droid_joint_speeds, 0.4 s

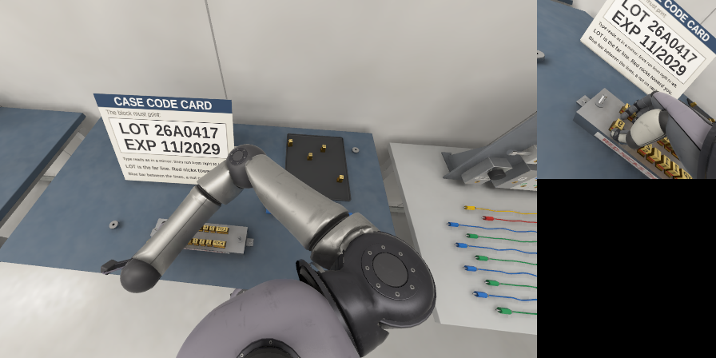R joints 81 -10 70 101 -135 -100 151, 366 178 53, 16 20 -97, 86 -50 4, 11, tips 13 22 104, 13 56 105, 6 36 60, -9 34 55. Torso joints 833. Base. Head -25 59. Camera 112 -28 639, 46 -21 -86, -42 -91 0

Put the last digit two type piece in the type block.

[0.06, 0.39, 0.04, 0.61, 0.04, -0.26, 0.21, 0.87, 0.000, 0.000, 0.000, 0.000, 0.000, 0.000, -0.002, 0.000, 0.002, 0.000, 0.000, 0.000, 0.003, 0.000, 0.000, 0.000, 0.00, 0.00]
